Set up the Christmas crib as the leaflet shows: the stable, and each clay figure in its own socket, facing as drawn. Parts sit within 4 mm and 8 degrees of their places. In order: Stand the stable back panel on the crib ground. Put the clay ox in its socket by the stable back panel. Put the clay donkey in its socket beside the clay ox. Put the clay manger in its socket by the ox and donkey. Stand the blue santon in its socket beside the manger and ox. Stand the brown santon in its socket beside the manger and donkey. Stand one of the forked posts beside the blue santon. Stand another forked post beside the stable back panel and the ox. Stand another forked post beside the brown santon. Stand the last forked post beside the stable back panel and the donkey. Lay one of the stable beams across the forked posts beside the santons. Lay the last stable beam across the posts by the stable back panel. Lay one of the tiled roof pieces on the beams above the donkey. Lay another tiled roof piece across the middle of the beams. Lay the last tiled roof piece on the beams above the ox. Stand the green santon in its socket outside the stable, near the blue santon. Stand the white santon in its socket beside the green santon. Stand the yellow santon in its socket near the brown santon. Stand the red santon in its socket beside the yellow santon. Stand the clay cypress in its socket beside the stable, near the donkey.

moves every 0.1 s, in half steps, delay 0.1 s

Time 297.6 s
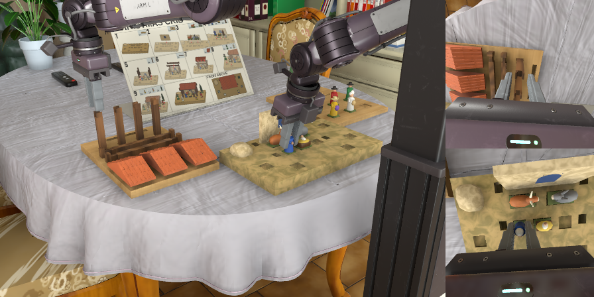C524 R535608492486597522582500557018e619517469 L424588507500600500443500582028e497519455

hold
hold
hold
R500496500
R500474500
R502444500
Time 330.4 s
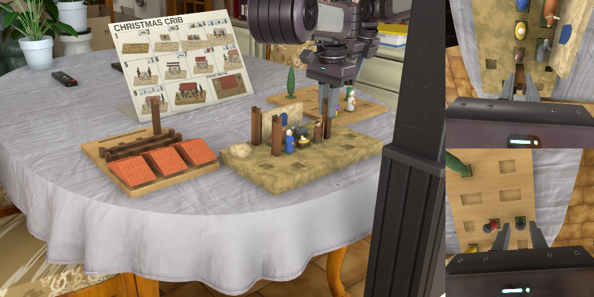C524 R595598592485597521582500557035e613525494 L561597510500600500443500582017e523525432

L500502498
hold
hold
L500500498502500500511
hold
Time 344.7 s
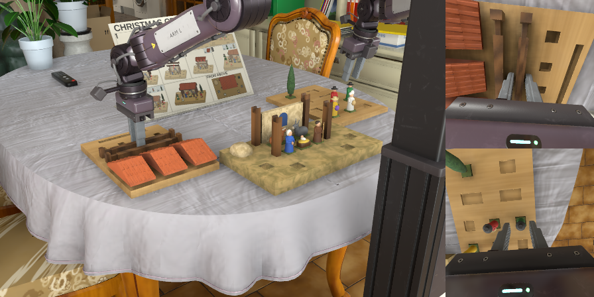C524 R595598591485597521582500557035e613525493 L446614508500600500443500582014e506523452

hold
L500494498
L500472498
L504446499
L515436497
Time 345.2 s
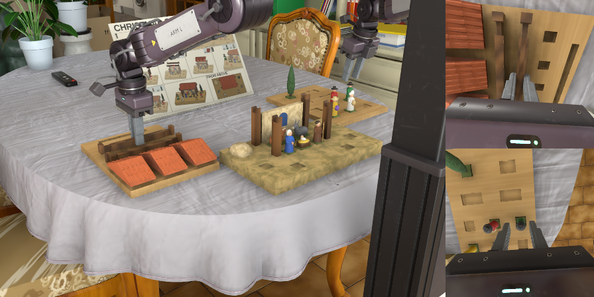C524 R595598592485597521582500557035e613525493 L446610509500600500443500582013e507523451

L527436495
L554444491
L581452490
L597460489
L602468487
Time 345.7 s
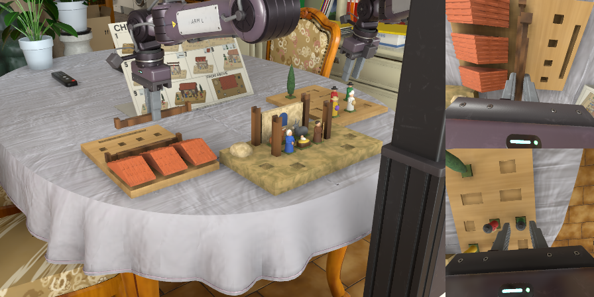C524 R595598591485597521582500557035e613525493 L460594507499600500443500582013e517525441

L604472488
L604472488
L604472488
L604472486
L604470488
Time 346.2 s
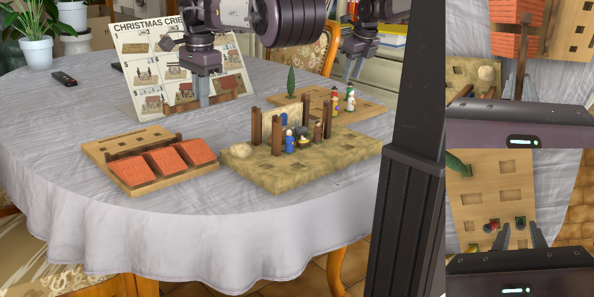C524 R595598592485597521582500557035e613525493 L489586504499600500443500582013e524524423

L604470488
L602472487
L602472487
L604470488e459494491
L603470490e459496505
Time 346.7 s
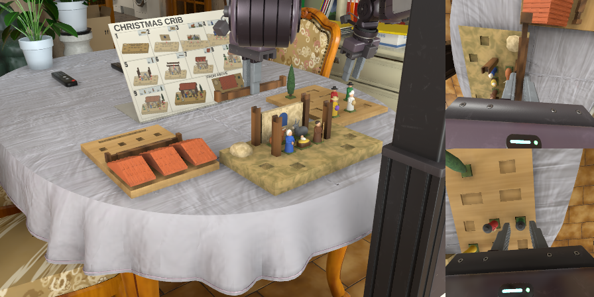C524 R595598592485597521582500557035e613525493 L518578501499600500443500582013e514522413

L601474489e460502521
L597484489
L577512491
L550540495
L525552498
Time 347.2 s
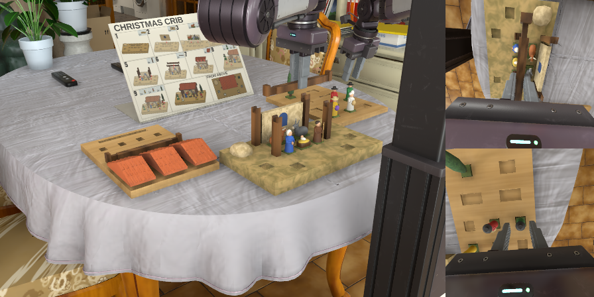C524 R595598592485597521582500557035e613525494 L542577498499600499443500582013e505522418

L509548497
L500528498
hold
L498500500
hold
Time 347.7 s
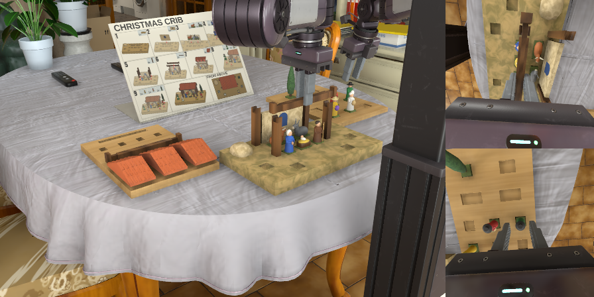C524 R595598591485597521582500557035e613525493 L544585498500600500443500582013e510523417

hold
hold
L500504498
L500508498502500500500
L500510498
L499512496
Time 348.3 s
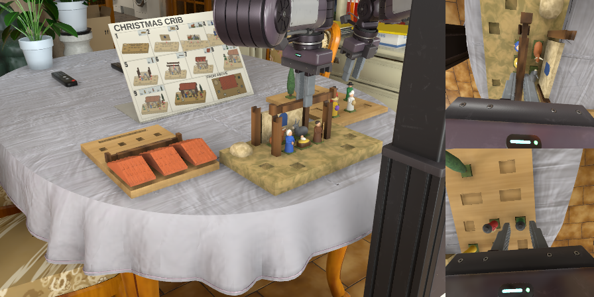C524 R595598592485597521582500557035e613525494 L544586499500600500443500582013e510523417

L500514498
L500512498
L500512498
L500512498
L500506498
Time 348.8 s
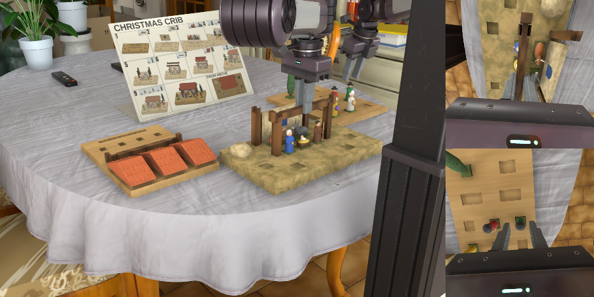C524 R595598592485597521582500557035e613525494 L544590498500600500443500582013e512523416

hold
hold
L498502498500500500510
hold
hold
hold
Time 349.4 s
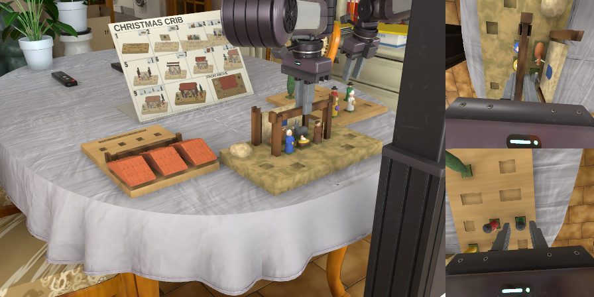C524 R595598592485597521582500557035e613525494 L544590499500600500443500582013e513523417

hold
hold
L501494496
L496468497
L486442498
L456446498
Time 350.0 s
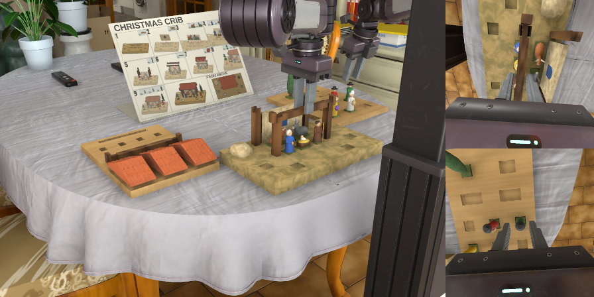C524 R595598592485597521582500557035e613525494 L544588498500600500443500582023e511523417

L421466500
L402494501
L398516502
L396526502
L394528500
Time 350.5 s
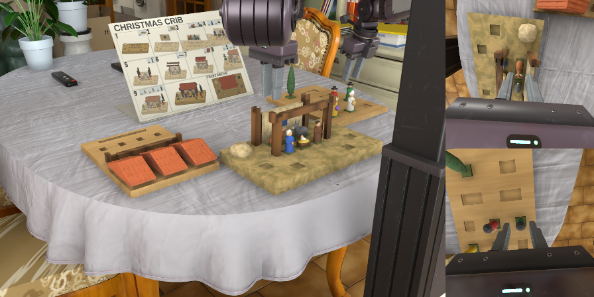C524 R595598592485597521582500557035e613525494 L523582499500600500443500582023e514521411

L394528500
L394526502
L394526502
L394526502
L396526500
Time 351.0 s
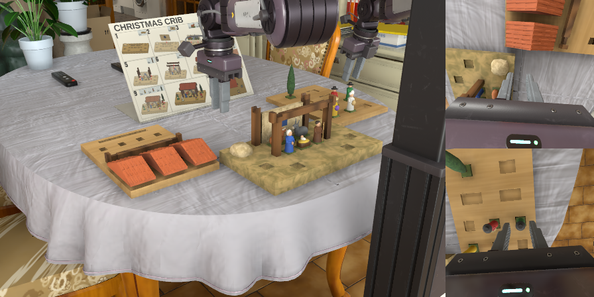C524 R595598592485597521582500557035e613525493 L494589500500600500443500582023e527523417

L396524500
L394524502
L396526502
L400530501
L409536500
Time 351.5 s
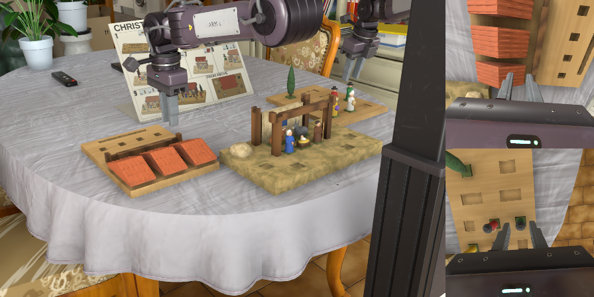C524 R595598592485597521582500557035e613525493 L465597501500600500443500582023e523525434

L441544500
L476546500
L496528497
hold
hold
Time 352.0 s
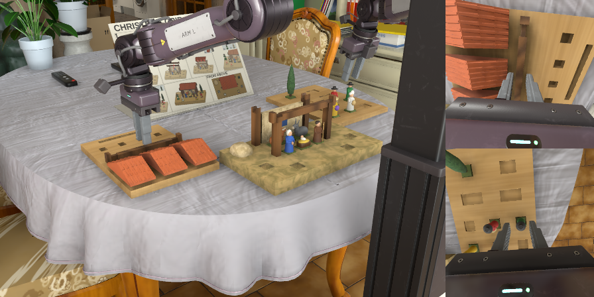C524 R595598592485597521582500557035e613525493 L451608501500600500443500582023e515525443

hold
L500516498
L498530500e483498507
L500528500
L500518498500500500500
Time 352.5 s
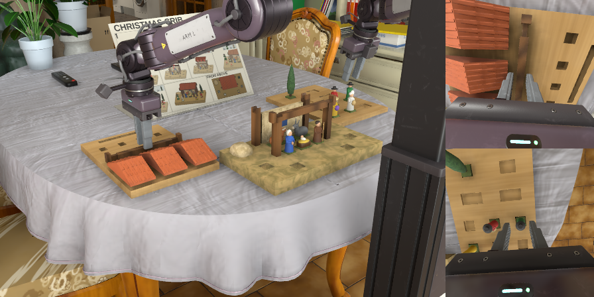C524 R595598591485597521582500557035e613525493 L451611501500600500443500582023e513525443

L502510498
hold
L500498498
L500498498500500500477
hold
hold
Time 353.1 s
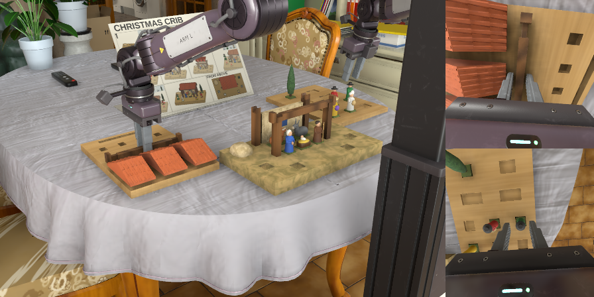C524 R595598591485597521582500557035e613525493 L451614501500600500443500582023e512525444

hold
hold
hold
L502494498
L504474499
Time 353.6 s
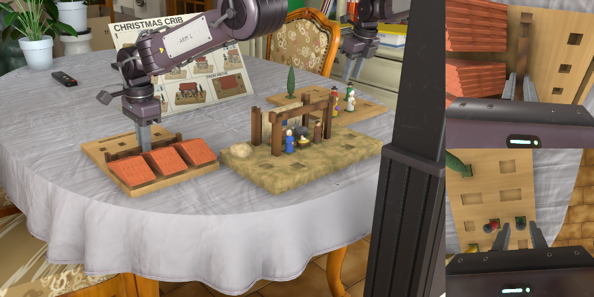C524 R595598592485597521582500557035e613525493 L451614501500600500443500582013e512525444

L512454500
L536448504
L562450507
L581458510
L593466512
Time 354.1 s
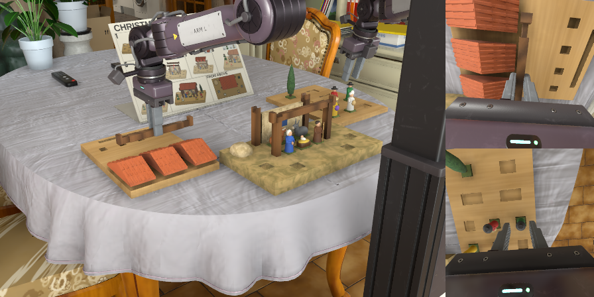C524 R595598591485597521582500557035e613525493 L461602502500600500443500582013e519525438

L597468513
L595468513
L593468512
L593468512
L595468513
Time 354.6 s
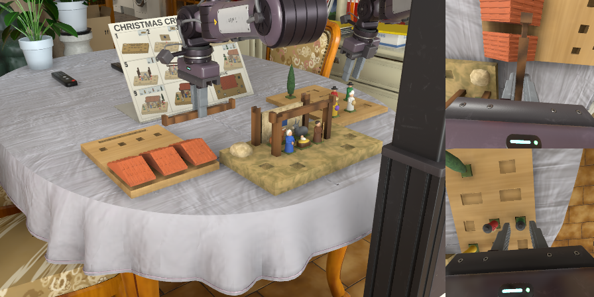C524 R595598592485597521582500557035e613525493 L487593507500600500443500582013e525525427

L595468513
L595468513
L595466513
L593466512
L593470512
